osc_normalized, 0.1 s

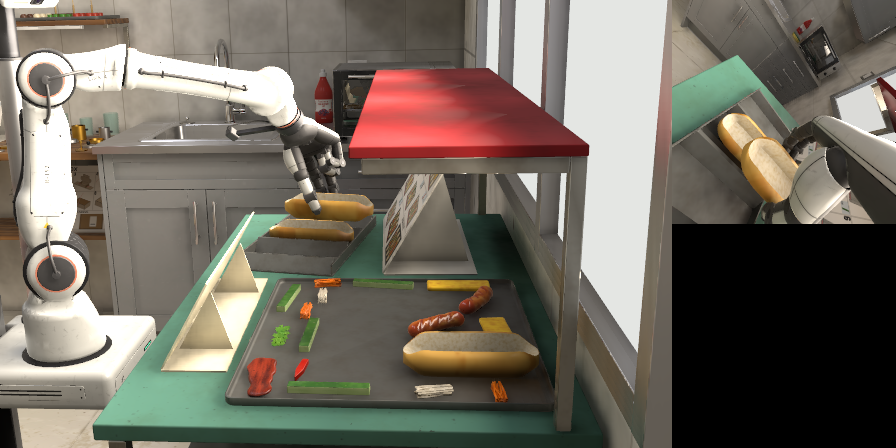R 550 277 124, 33 -7 -94, 17 99 -2, 85, tips 21 13 177, 34 119 178, 9 119 178, -15 60 80, -31 59 72. Base. Camera 720 -1406 540, -8 96 -27, 100 8 -2

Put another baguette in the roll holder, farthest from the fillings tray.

[-0.021, 0.146, -0.008, -0.004, 0.003, -0.006, -0.02, 0.000, 0.000, 0.000, 0.000, 0.000, 0.000, 0.000, 0.000, 0.000, 0.000, 0.000, 0.000, 0.000, 0.000, 0.000, 0.000, 0.000, 0.000]
